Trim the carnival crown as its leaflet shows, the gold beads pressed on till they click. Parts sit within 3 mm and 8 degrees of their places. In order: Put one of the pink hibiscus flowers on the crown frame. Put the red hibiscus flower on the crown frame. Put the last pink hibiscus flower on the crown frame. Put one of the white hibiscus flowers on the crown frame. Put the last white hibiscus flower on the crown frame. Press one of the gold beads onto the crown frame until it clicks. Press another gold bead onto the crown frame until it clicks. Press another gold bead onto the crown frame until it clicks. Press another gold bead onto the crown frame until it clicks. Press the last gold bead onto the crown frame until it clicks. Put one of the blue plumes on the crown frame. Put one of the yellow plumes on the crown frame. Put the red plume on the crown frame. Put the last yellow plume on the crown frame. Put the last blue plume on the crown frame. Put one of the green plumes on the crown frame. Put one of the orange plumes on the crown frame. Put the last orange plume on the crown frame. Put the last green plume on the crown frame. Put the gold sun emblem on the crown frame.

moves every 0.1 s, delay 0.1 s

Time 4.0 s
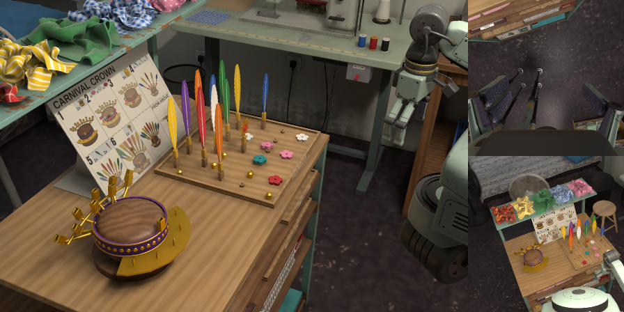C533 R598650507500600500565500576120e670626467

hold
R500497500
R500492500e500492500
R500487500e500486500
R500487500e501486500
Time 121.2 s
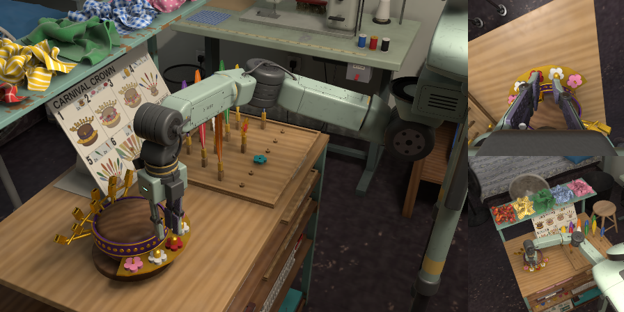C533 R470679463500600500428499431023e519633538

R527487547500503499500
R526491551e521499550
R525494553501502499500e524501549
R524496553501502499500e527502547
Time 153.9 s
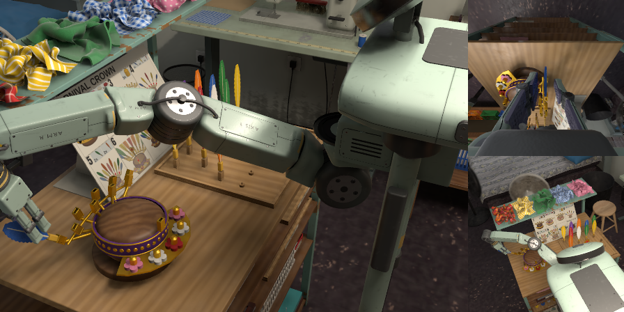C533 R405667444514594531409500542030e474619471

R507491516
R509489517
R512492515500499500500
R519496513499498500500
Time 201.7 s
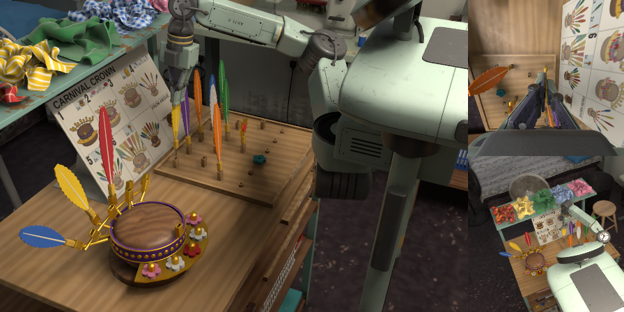C533 R466656559489599494410493543001e559626559

R526476475494500503500e522500499
R523472467492500503500
R510471462492499502500
R495471459492499501500
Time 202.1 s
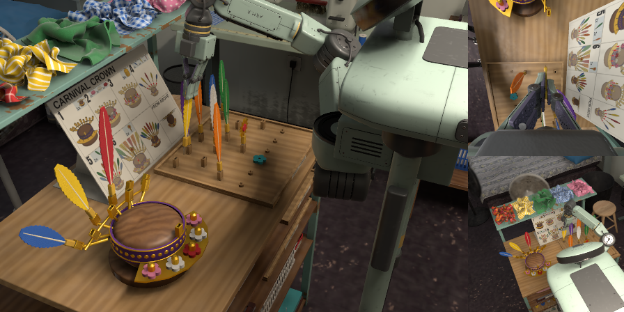C533 R476646548484598485410492544001e566625558

R481472459493499500500
R473474461494500500500
R468477461493500501500
R467482461492499502500
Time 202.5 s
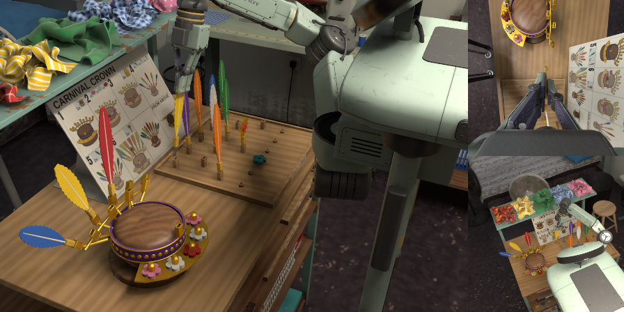C533 R468635532484596476410496544001e555618555

R466489462491499503500e467499497
R468499467492500503500e472506499
R474506474494500503500
R484512483496500503500
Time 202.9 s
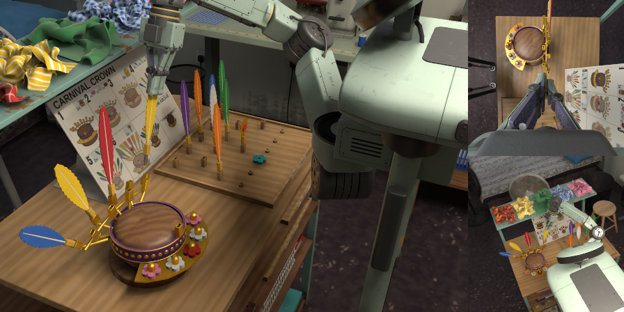C533 R454631517482592465410498543001e542618554

R493511491498500502500
R497506497
hold
R500501500
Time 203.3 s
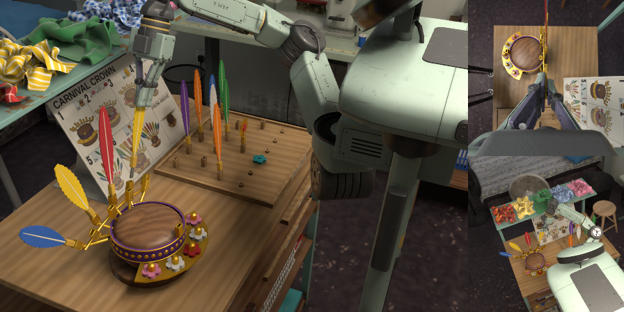C533 R451635513480591463410498543001e542620555

hold
hold
hold
R500501500
R499503500
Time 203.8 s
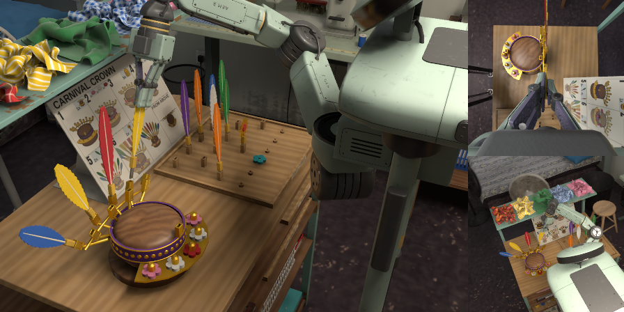C533 R451635513480591463410497543001e542620555

R499505499
R499505499
R499505498
R499505498
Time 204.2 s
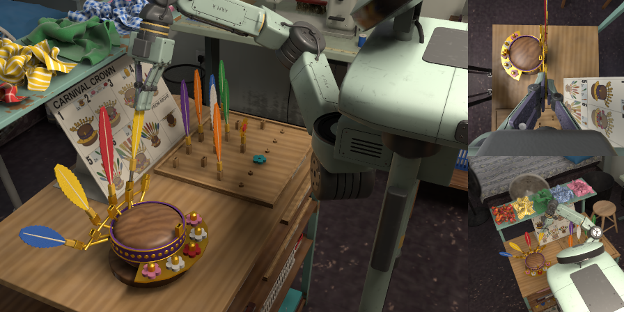C533 R451637513480591463410498543001e542621555

R499505498
R499505499
R499505499
R499506498
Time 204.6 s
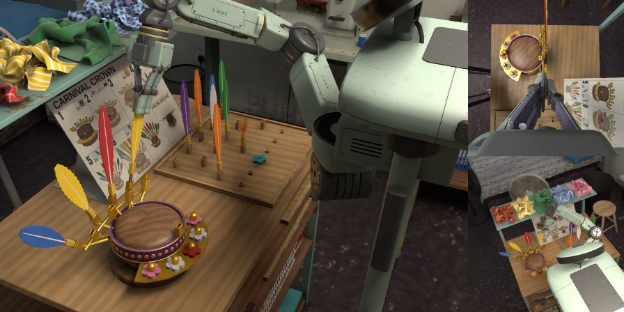C533 R450639512480591463410497543001e542622556

R499506498
R499505498
R499505499
R499505498
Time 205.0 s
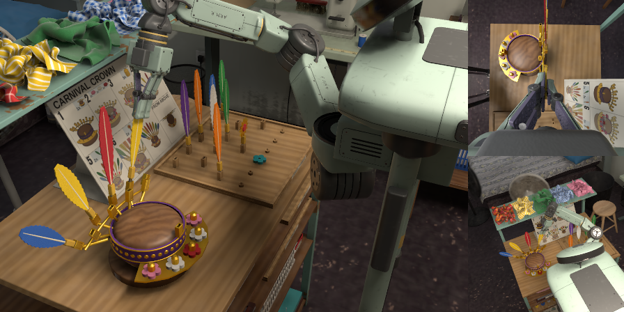C533 R450641511480591463410498543001e542623556

R500504499
R500502499
R500501500
hold
hold
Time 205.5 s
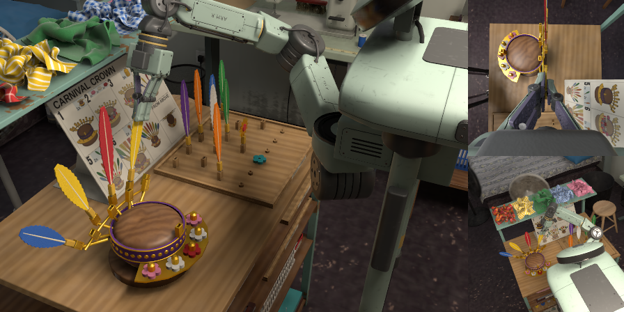C533 R450642511480591463410497543001e542623556

R500501500500500500524
hold
hold
hold
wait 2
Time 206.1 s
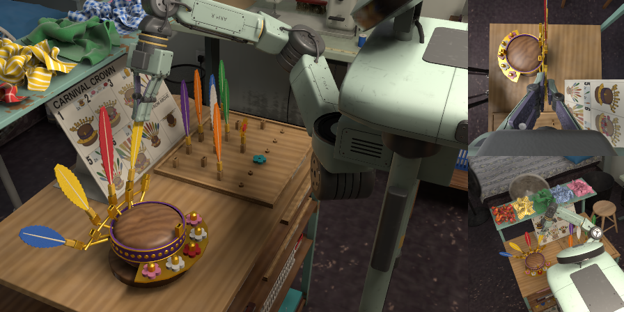C533 R450643511480591463410497543011e542623556

hold
hold
hold
hold
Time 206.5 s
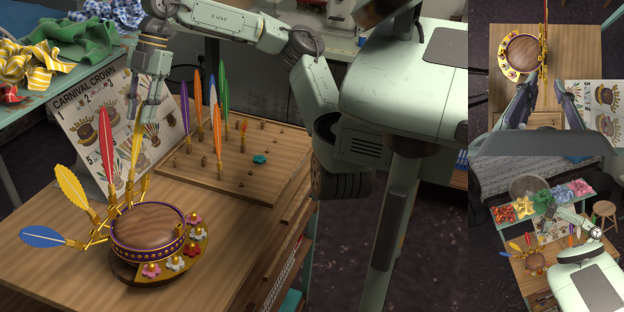C533 R450643511480591463410497543030e542623556

R501495502
R502486505
R504478508
R505473510
R507474512
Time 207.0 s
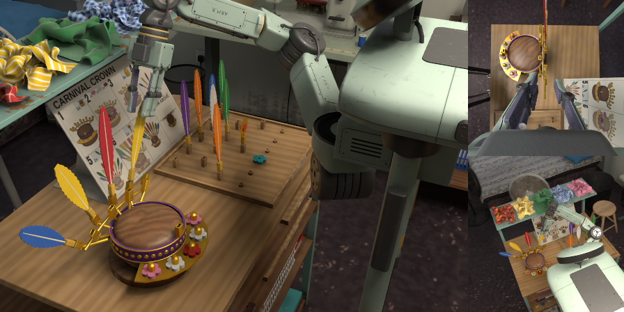C533 R451636513480591463410497543030e542620555

R509479514501500500500
R515484520502500500500
R522487528504500500500e517499502
R527492536505501500500
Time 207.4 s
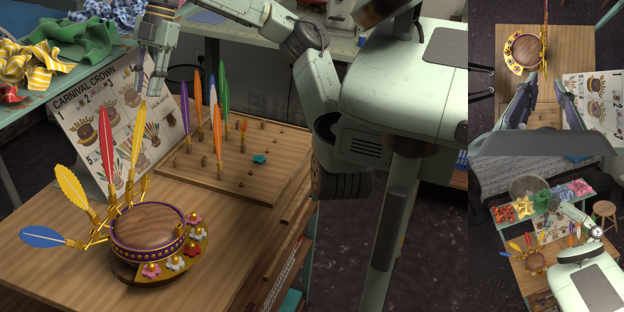C533 R456628521480591465410496543030e547617555

R529498542505501500500
R529504547505501500500
R526509549505500500500
R523513550505500500500
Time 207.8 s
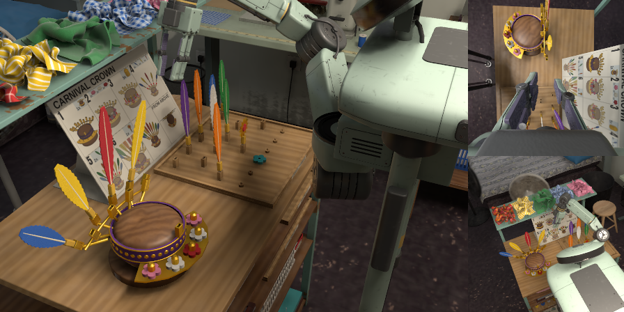C533 R468627538478593471410493544030e558619556

R520516551505500499500
R518518552504501499500e516506501
R517518552504501499500e515500499
R517516551505501499500e512500499
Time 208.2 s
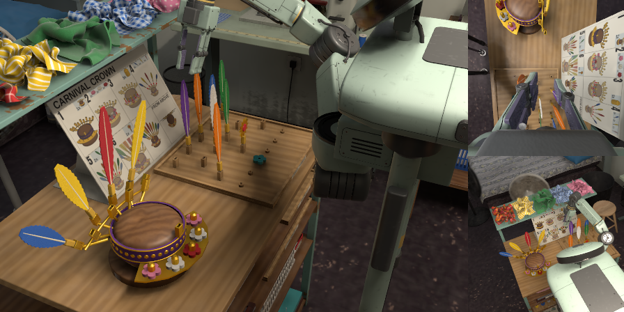C533 R476634560479595477410491544030e565622557

R518515552505500499500
R519514552505500499500
R520513552505501498500
R521512551505501498500
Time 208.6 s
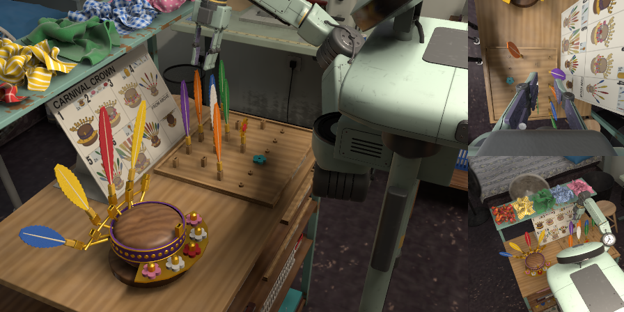C533 R483640581480596483410489543030e567624557

R520512551505500498500
R520513552505500497500
R517514551505500497500
R514519550505501496500
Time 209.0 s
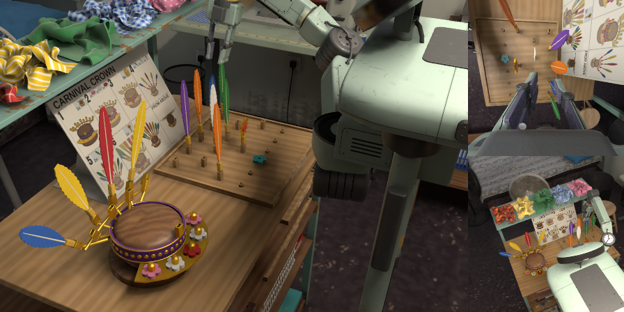C533 R492645602483598488410490543030e564625558

R508524546505501495500
R501528537504500494500
R493528525503500495500
R489525512502500496500
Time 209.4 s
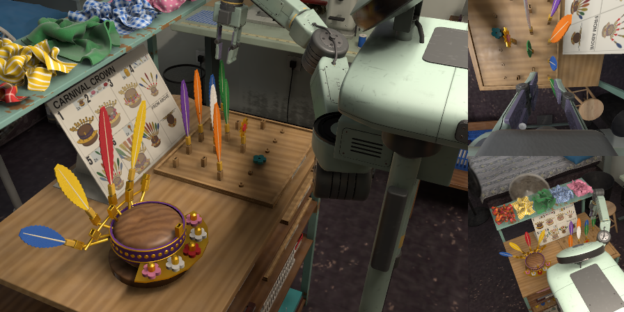C533 R495655620490599492410494543030e553627559

R489520500501500497500
R490519491
R489521484
R490521481
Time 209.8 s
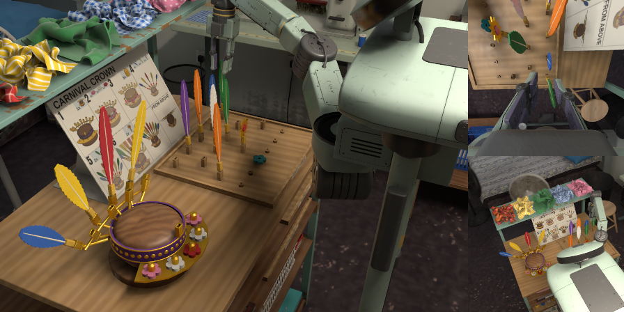C533 R491664619493600493410497543030e554631560

R491518483
R494512489500500500500
R497506495
hold
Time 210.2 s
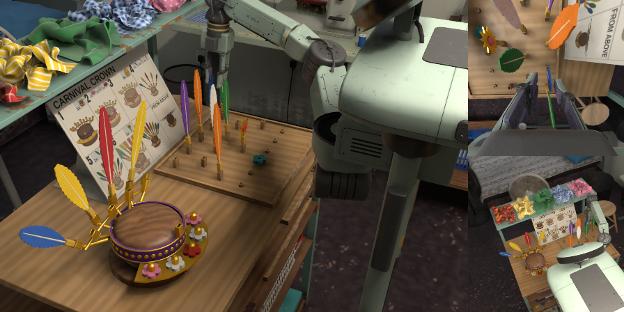C533 R488671613494600494410497543030e558634561

R500500500
hold
hold
R500500500500500500470
hold
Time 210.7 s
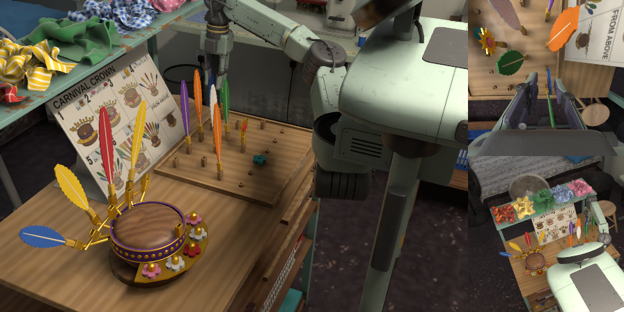C533 R487671613493600494410497543030e558634561

hold
hold
hold
hold
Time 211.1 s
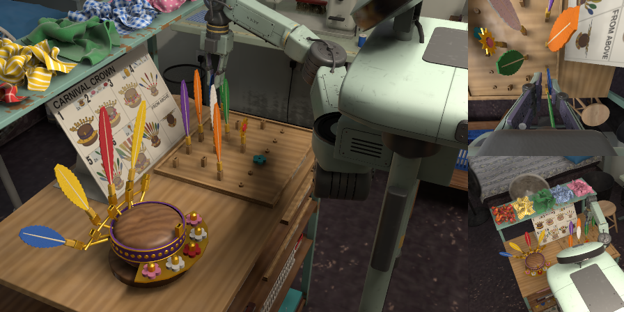C533 R487671613493600494410497543006e558634561

hold
hold
hold
hold
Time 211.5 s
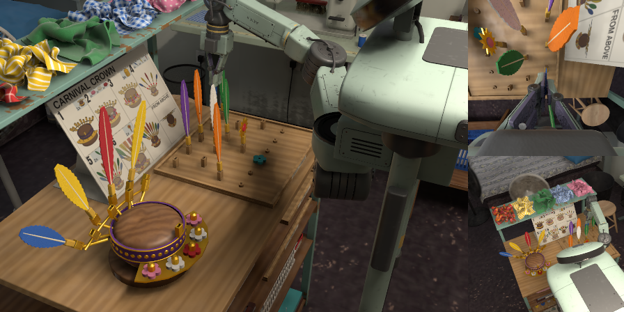C533 R487671613493600494410497543001e558634561

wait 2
R500495500
R501486499
R501480499
R501481499
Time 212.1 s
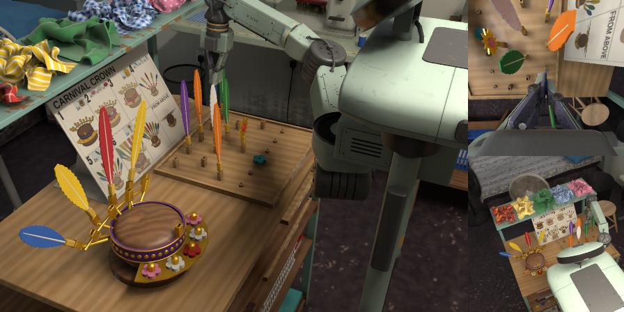C533 R488667613493600494410496543001e558632560

R501483496
R503483491499500501500e505488497
R503481482497500502500e512486495
R503477472495500504500
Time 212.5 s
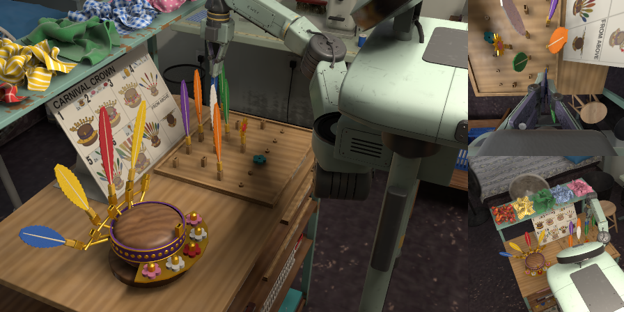C533 R488660610493599493410496543001e559627559

R498476461492499505500
R491479455488499506500
R484484452485499507500
R479489451484499508500e505504501
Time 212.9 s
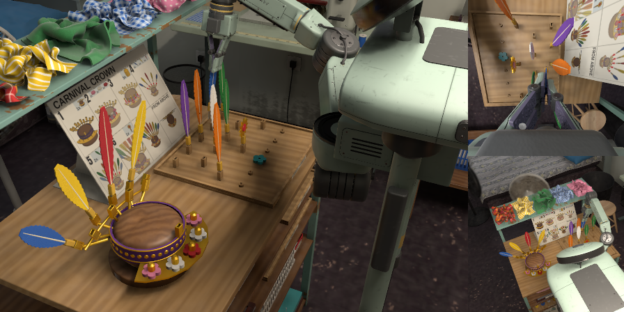C533 R487651594485597481410495543001e565626558

R478492449483499509500e508503500
R479493447482499508500
R482495448483500508500
R483497447483500508500
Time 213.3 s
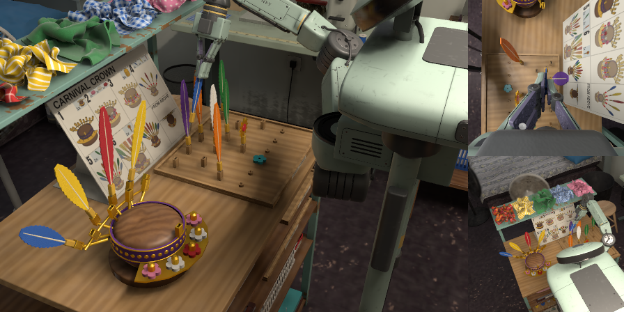C533 R478647573475588460410494543001e568629559

R483500448485499507500
R480503449486499505500
R476506453488499503500
R475509459490499502500
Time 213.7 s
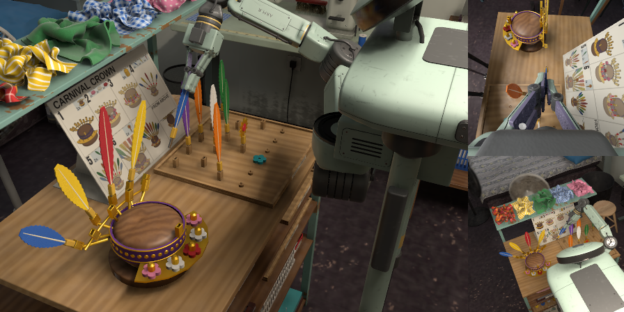C533 R471648552469576443410496543001e569636561

R479511469493499501500
R485512478
R491509487498500500500
R496504495
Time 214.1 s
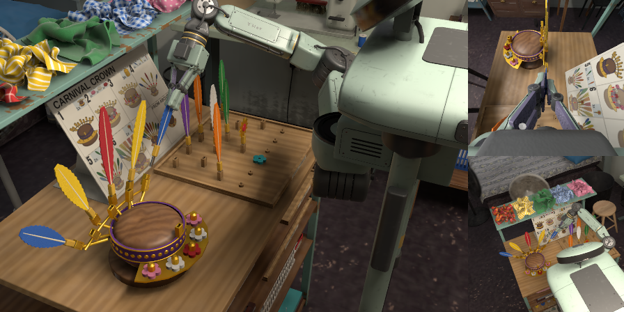C533 R463652540469571437410498543001e565639562

hold
R500501500
hold
hold
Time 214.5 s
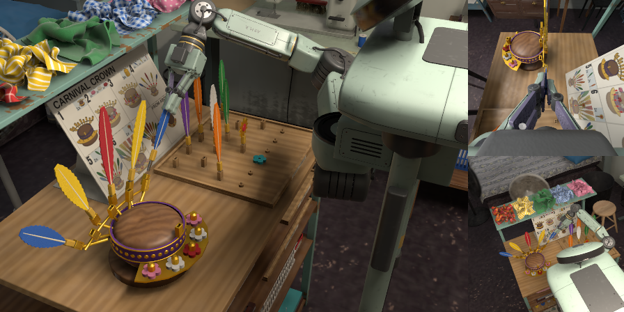C533 R463653539469571437410499543001e565640562

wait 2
R499502499
R499503498
R498504497
R498504497
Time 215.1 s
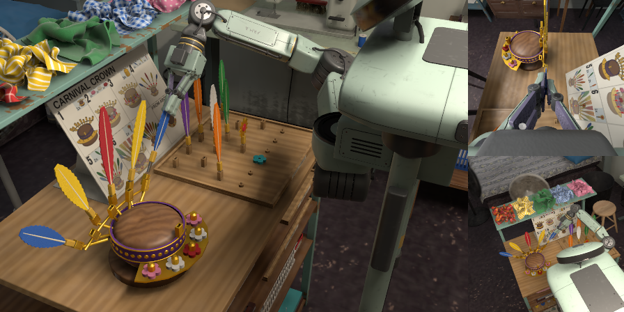C533 R462654539469571437410499543001e565640562

R498504496
R499504497
R499504497
R499505497
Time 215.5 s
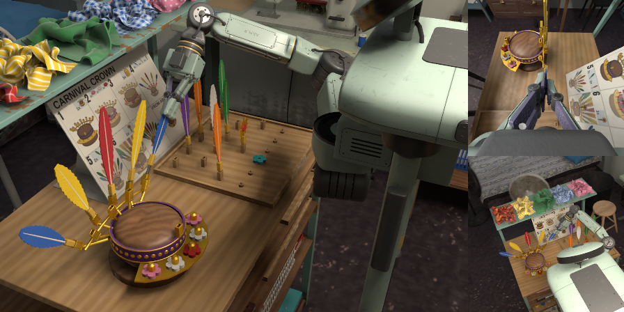C533 R462655537469571437410499543001e565641562

R498505497
R498504497
R498504497
R498504497
